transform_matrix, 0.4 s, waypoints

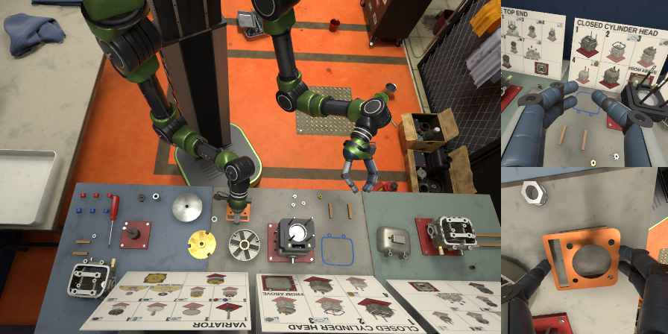R 477 -112 19, -2 1 -100, -85 53 3, 90, tips 0 -54 146, 12 53 147, -12 53 147. L 656 223 261, 85 -33 -41, -37 -93 -1, 18, tips 0 18 146, 12 -17 147, -12 -17 146. Base. Camera 740 -253 1080, -34 23 -91, 48 88 4
right matrix: -0.527 -0.850 -0.024 0.477 -0.850 0.527 0.012 -0.112 0.003 0.027 -1.000 0.019; gripper: 0.090; thumb: 0.000 -0.054 0.146; index: 0.012 0.053 0.147; middle: -0.012 0.053 0.147
left matrix: 0.381 -0.369 0.848 0.656 -0.157 -0.929 -0.334 0.223 0.911 -0.006 -0.412 0.261; gripper: 0.018; thumb: 0.000 0.018 0.146; index: 0.012 -0.017 0.147; middle: -0.012 -0.017 0.146
base: 0.000 0.000 0.000

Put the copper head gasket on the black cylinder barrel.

right matrix: -0.527 -0.850 -0.024 0.477 -0.850 0.527 0.011 -0.112 0.003 0.026 -1.000 0.032; gripper: 0.075; thumb: 0.000 -0.049 0.146; index: 0.012 0.049 0.147; middle: -0.012 0.049 0.147
left matrix: 0.381 -0.369 0.848 0.656 -0.158 -0.929 -0.334 0.223 0.911 -0.007 -0.412 0.262
